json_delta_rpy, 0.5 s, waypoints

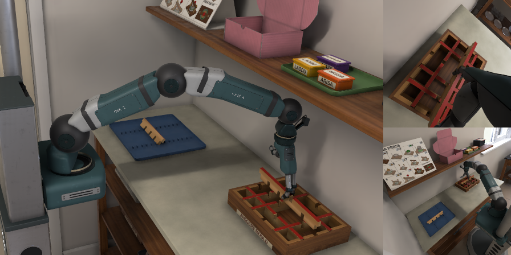R 662 -234 138, 8 60 -80, -11 -79 -60, 96, tips 15 -36 106, 23 130 107, 2 131 108. Base. Camera -214 -1279 908, 42 80 -42, 89 -45 5

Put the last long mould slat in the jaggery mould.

{"arm": {"position": {"x": 1.8, "y": -0.9, "z": -2.0}, "rotation": {"roll": -0.1, "pitch": -0.4, "yaw": 0.0}, "thumb": {"thumb_x": 0.0, "thumb_y": -0.1, "thumb_z": -0.4}, "index": {"index_x": -23.4, "index_y": -0.2, "index_z": -5.0}, "middle": {"middle_x": 21.2, "middle_y": -7.1, "middle_z": 2.1}}, "base": {"forward": 0.1, "left": 0.0, "turn_left": 0.0}}
